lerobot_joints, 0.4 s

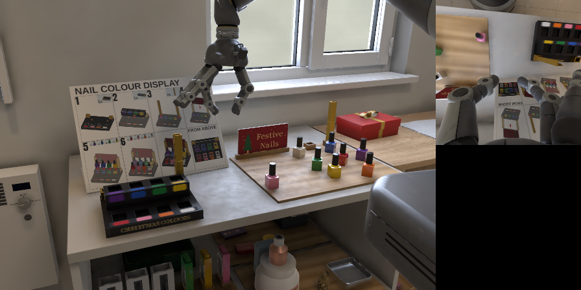R joints -12 52 10 55 -31 95 -108, 709 226 1017, -13 7 -99, -14 99 8, 38, tips 0 -32 176, 30 125 157, 0 29 178, -30 123 158. Torso joints 775. Camera -232 450 1260, 92 -20 -34, -21 -98 -1
{"j1.pos": -12.0, "j2.pos": 52.5, "j3.pos": 10.3, "j4.pos": 54.7, "j5.pos": -30.8, "j6.pos": 95.1, "j7.pos": -107.5, "grip.pos": 25, "thumb_x.pos": 0.0, "thumb_y.pos": -31.7, "thumb_z.pos": 175.9, "index_x.pos": 30.3, "index_y.pos": 124.8, "index_z.pos": 156.9, "middle_x.pos": 0.0, "middle_y.pos": 29.3, "middle_z.pos": 178.3, "ring_x.pos": -30.3, "ring_y.pos": 123.4, "ring_z.pos": 158.2, "t1.pos": 775.0}

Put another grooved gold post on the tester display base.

{"j1.pos": -3.4, "j2.pos": 46.6, "j3.pos": 11.0, "j4.pos": 64.3, "j5.pos": -26.8, "j6.pos": 80.0, "j7.pos": -109.0, "grip.pos": 25, "thumb_x.pos": 0.0, "thumb_y.pos": -32.0, "thumb_z.pos": 175.7, "index_x.pos": 30.3, "index_y.pos": 124.8, "index_z.pos": 157.2, "middle_x.pos": 0.0, "middle_y.pos": 29.1, "middle_z.pos": 178.4, "ring_x.pos": -30.3, "ring_y.pos": 125.0, "ring_z.pos": 156.7, "t1.pos": 775.0}
